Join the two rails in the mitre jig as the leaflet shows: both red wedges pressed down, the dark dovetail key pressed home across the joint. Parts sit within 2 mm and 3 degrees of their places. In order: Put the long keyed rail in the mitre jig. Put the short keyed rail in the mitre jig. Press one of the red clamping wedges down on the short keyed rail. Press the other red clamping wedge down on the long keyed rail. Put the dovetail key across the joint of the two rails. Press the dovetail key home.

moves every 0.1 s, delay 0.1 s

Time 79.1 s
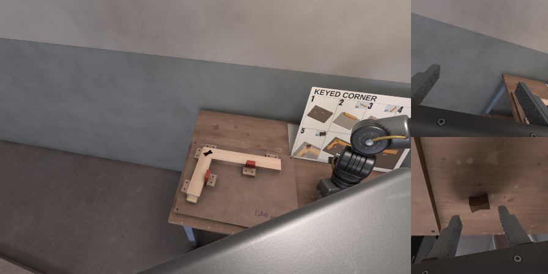C555 R606671293503596471599500510054e643559302 L375576300530525592595491471110e362598190 E480554

R501524493500501500500e494514506
R501513496e498508501
Re500503499
hold
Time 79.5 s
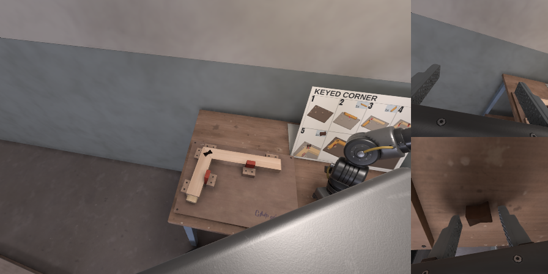C555 R606677291503596471600500509054e641562303 L375576300530525592595491471110e362598189 E480554

hold
hold
R500500501500500500460
R500500500500500500460
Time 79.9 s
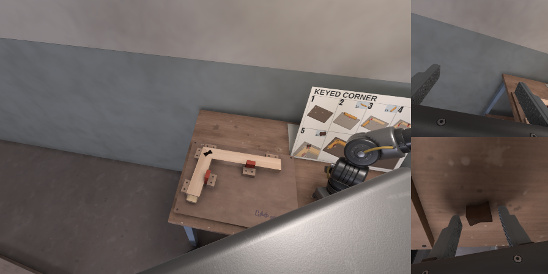C555 R606677291503596471600500509052e642562303 L375576300530525592595491471110e362598189 E480554

R500500500500500500460
R500500500500500500463
R500500500
hold
R500492500
